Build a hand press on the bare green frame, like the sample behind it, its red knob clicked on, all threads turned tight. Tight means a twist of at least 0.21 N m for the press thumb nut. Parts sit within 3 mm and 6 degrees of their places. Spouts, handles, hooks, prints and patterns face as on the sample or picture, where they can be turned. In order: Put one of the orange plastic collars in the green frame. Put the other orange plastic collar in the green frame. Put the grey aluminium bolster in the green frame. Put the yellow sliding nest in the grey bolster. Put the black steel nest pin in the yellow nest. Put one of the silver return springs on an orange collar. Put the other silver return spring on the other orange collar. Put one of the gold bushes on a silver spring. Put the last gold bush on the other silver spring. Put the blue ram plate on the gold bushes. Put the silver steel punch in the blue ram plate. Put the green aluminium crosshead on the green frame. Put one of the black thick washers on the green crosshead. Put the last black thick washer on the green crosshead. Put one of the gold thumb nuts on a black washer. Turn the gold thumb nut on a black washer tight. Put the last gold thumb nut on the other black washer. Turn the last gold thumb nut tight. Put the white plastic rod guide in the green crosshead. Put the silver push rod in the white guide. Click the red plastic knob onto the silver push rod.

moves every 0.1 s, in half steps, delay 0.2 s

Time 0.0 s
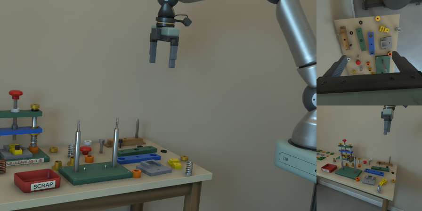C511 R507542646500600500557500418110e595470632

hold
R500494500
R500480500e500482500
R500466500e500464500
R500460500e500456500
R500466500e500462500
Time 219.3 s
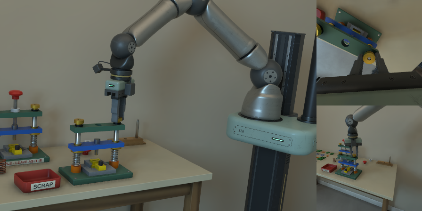C511 R477584598500600500555500584028e532484657

R501500502502604499500
R501500502502604499500
R501500502502604499500
R501500502502604499500e515492477
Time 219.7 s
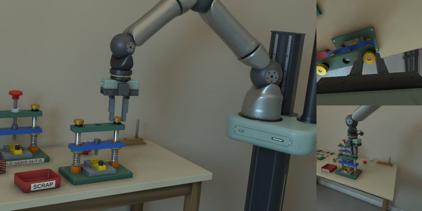C511 R477584598500600499598500520028e535481651

R501500504502604499500
R501500504502604499500
R501500502502604499500
R501500502502604499500
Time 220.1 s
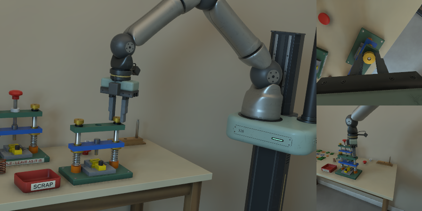C511 R476584598500600499583500445028e539479645

R502500501500606500500
R502500501500604500500
R502500501500592500500
R502500501499578498500
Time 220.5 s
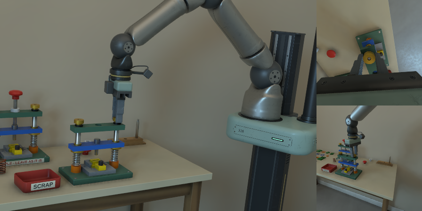C511 R476584598499600500518500402028e543478639

R502500501499546498500
hold
hold
R502500501500510500500
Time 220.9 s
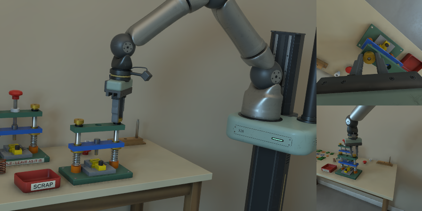C511 R476584598500600500473500404028e544478636

R502500501500522500500
R502500499500528500500
R502500499500532500500
R502500499499532498500
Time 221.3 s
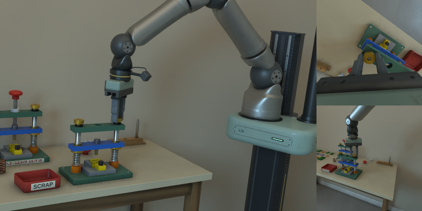C511 R476584598499600500462500408028e545478634

R502500499499532498500
R502500499500534500500
R502500499500534500500e501500498
R502500499500532500500
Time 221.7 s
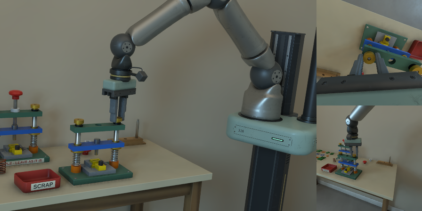C511 R476584598500600500440500420028e546479632

R502500499500532500500
R502500499500534500500
R502500499500534500500
R502500499500534500500
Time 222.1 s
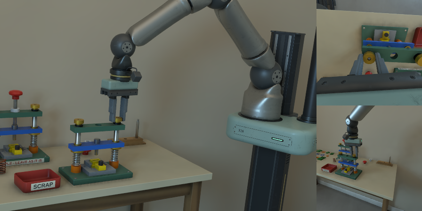C511 R476584598500600500422500438028e547479631

R502500499500534500500
R502500499500534500500
R500500500500532500500
R500500500500524500500
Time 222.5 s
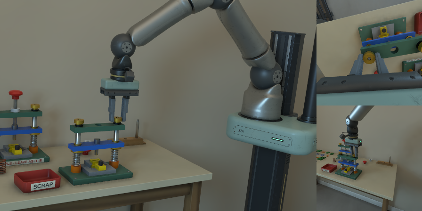C511 R476584598500600500408500460028e548479629

R500500500500516500500
R500500500500500500500
hold
hold
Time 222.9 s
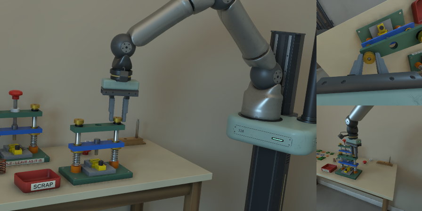C511 R476584598500600500404500474028e548479628

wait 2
R500500500500504500500
R500500500500510500500
R500500500500510500500
hold
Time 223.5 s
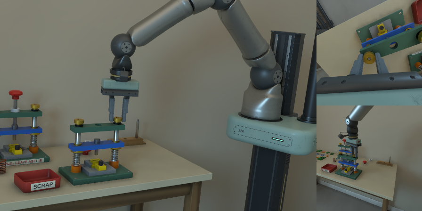C511 R476584598500600500404500473028e548479628

hold
R500500500500504500520
hold
R500500500500502500500
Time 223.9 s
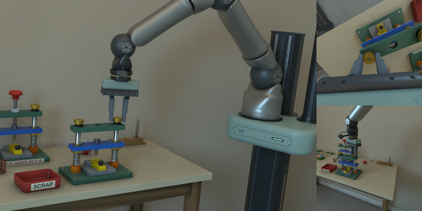C511 R476584598500600500403500476036e548479628

hold
R499492504
R496478509500498500500
R491472527502496499500
R483476552504492501500
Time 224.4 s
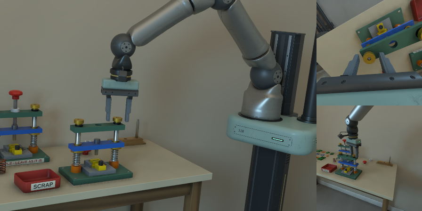C511 R476583599500600500403500477048e549478629

R472494572507484502500
R464518580509478504500
R457540584511476503500
R454552583511476503500
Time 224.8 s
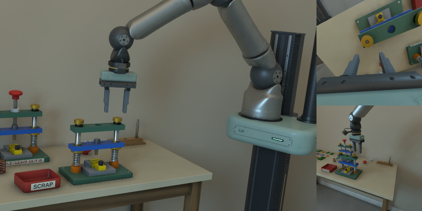C511 R472580611498600504405500468048e547477633

R456558581510476506500
R457560576510480506500
R458560574507486504500
R458562574505488503500
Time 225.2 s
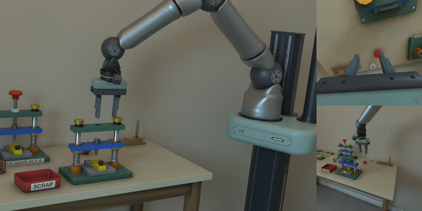C511 R462592629494599511413500451048e538484637

R458562576503490503500
R460562573502494501500
R463558568502496501500
R468552558
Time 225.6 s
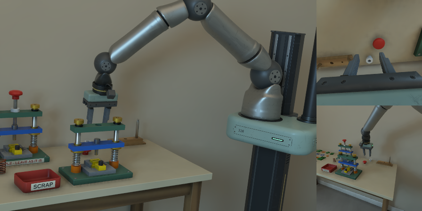C511 R453605646491599514417500444048e528493643

R477540546
R484528531
R489516520
hold
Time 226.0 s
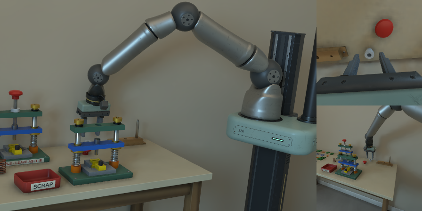C511 R446616657491598515418500443048e522501648

hold
hold
hold
R500510500
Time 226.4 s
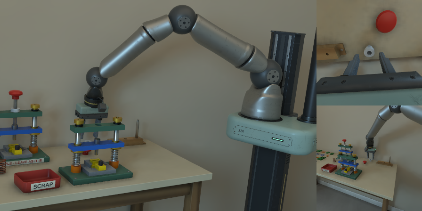C511 R445617659490598514418500443048e521502649

R499522498
R499526498500502500500
R500520500
R498510501
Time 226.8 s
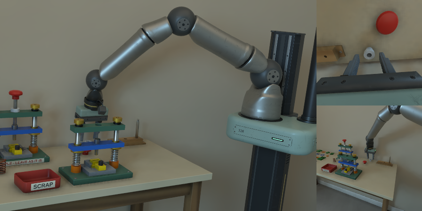C511 R445621659491598515417500444048e520504648

hold
R500502500
hold
hold
hold
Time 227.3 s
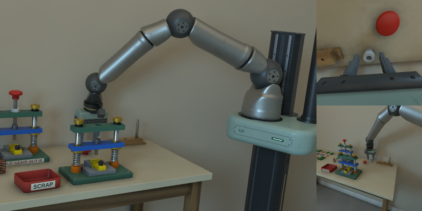C511 R445622659490598515417500444048e520505648

R500500500498500501460
R500500500498500501460
R500498500500500500464
hold
hold
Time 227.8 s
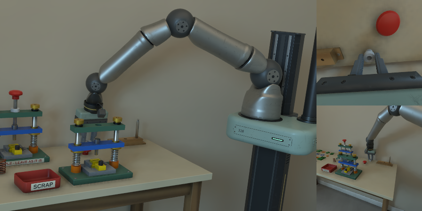C511 R445622659490599514417500444026e520505649

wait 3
R502484491
R505466480
R511448456
R517440433e531458471
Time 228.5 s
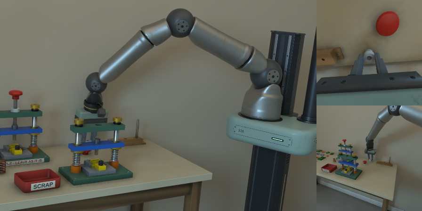C511 R445620658490599514417500444026e521503648

R520434422e537458467
R520432420
R521434418
R520434416
